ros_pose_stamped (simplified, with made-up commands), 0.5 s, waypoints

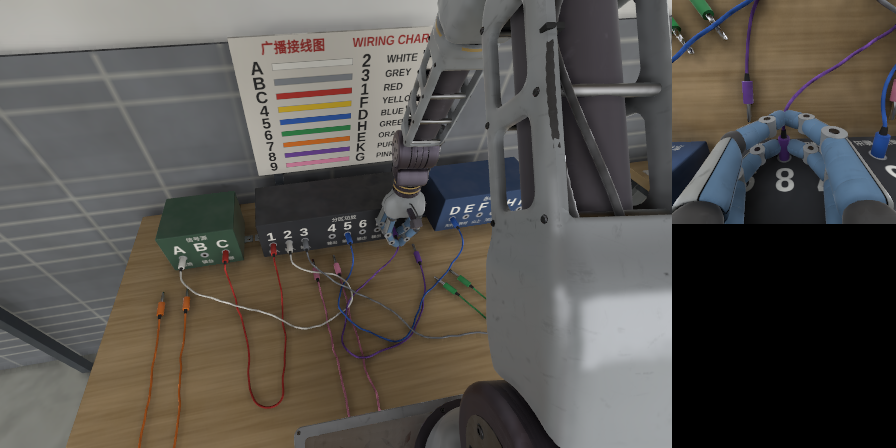R 725 -61 53, -2 0 -100, -1 100 0, 0, tips 19 -3 146, 18 6 147, -18 11 144, -18 -11 145. Base. Head -10 47. Camera 251 176 637, 67 -12 -73, -17 -99 0
pose: {position: {x: 0.7246, y: -0.0615, z: 0.0529}, orientation: {x: 0.007, y: -1.000, z: -0.001, w: 0.011}}
gripper: {position: 0.0000}
thumb: {thumb_x: 0.0188, thumb_y: -0.0035, thumb_z: 0.1464}
index: {index_x: 0.0184, index_y: 0.0058, index_z: 0.1471}
middle: {middle_x: -0.0184, middle_y: 0.0106, middle_z: 0.1444}
ring: {ring_x: -0.0184, ring_y: -0.0114, ring_z: 0.1448}
base: {forward: 0.0000, left: 0.0000, turn_left: 0.000}
head: {pan: -0.171, tilt: 0.816}

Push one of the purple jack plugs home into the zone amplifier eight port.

pose: {position: {x: 0.6950, y: -0.0722, z: 0.0811}, orientation: {x: 0.025, y: -1.000, z: 0.000, w: 0.011}}
gripper: {position: 0.0153}
thumb: {thumb_x: 0.0187, thumb_y: -0.0161, thumb_z: 0.1469}
index: {index_x: 0.0184, index_y: 0.0166, index_z: 0.1464}
middle: {middle_x: -0.0184, middle_y: 0.0169, middle_z: 0.1466}
ring: {ring_x: -0.0184, ring_y: -0.0164, ring_z: 0.1466}
